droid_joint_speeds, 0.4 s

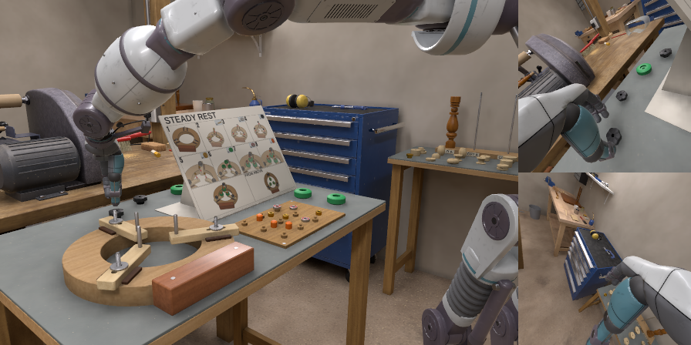R joints 113 21 -60 113 67 -115 78, 599 54 573, 0 0 -100, 100 0 0, 119, tips 21 -14 152, 30 130 154, 6 130 155. L joints 108 121 -123 71 -41 33 119, 136 988 66, 0 0 -100, -94 -35 0, 54, tips 21 -21 153, 34 -95 155, 9 -95 154. Torso joints 517. Base. Camera -887 663 373, 97 -5 -24, -5 -100 0

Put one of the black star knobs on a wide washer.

[0.00, 0.00, 0.00, 0.00, 0.00, 0.00, 0.00, 0.00, 0.000, 0.000, 0.000, 0.000, 0.000, 0.000, 0.000, 0.000, 0.000, 0.05, -0.02, -0.06, -0.04, 0.02, -0.01, -0.03, 0.55, 0.000, 0.000, 0.000, 0.000, 0.000, 0.000, 0.000, 0.000, 0.000, 0.000, 0.000, 0.000, 0.000]
